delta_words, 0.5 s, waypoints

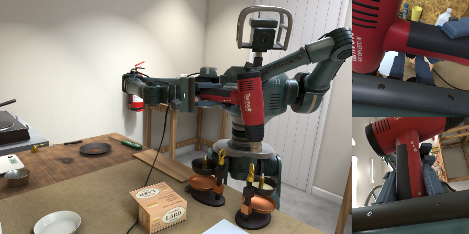R 139 132 822, 100 -5 -1, 5 100 -2, 44. L 178 165 806, -51 34 -79, -83 3 55, 19. Base. Camera 1394, 1 25 97, 100 -5 0

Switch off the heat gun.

R up 2 tipnear 1 tipright 1 close 10 L right 8 up 1 near 3 tipaway 0 B500500500
